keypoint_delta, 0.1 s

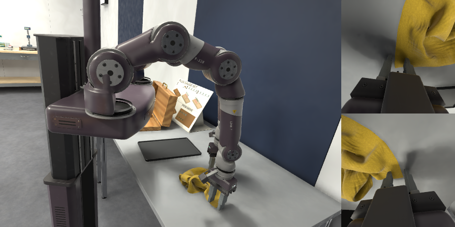R 217 549 624, -3 100 3, 64 4 -77, 33. L 255 547 834, -4 100 0, -99 -4 -11, 34. Base. Camera 562, 3 34 94, 100 -9 0

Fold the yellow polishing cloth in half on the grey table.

R500502500497501503503501496 L500503500 B500500500
